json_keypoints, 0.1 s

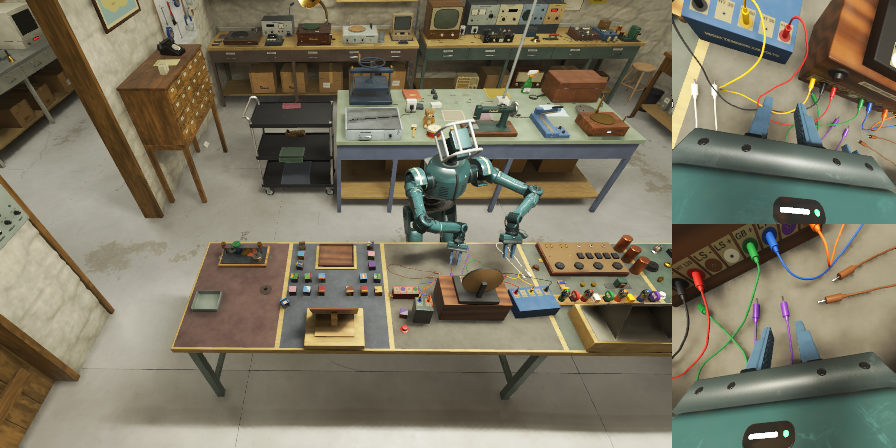R 444 -89 861, 57 -31 -77, -48 -88 0, 31. L 558 146 984, 52 -20 -83, -17 -98 13, 31. Base. Camera 1552 -1057 2500, -69 16 -71, 25 97 -2
{"right": {"points": [376.0, -52.2, 952.6, 455.9, -66.7, 860.7, 431.7, -111.6, 860.8]}, "left": {"points": [496.1, 169.7, 1083.9, 554.1, 120.9, 987.4, 562.6, 170.8, 980.8]}, "base": [0.0, 0.0, 0.000]}

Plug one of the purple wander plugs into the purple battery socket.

{"right": {"points": [385.5, -58.8, 943.8, 465.4, -73.3, 851.8, 441.1, -118.1, 852.0]}, "left": {"points": [496.1, 169.5, 1083.9, 554.1, 120.7, 987.4, 562.6, 170.5, 980.8]}, "base": [-0.2, 0.2, 0.000]}
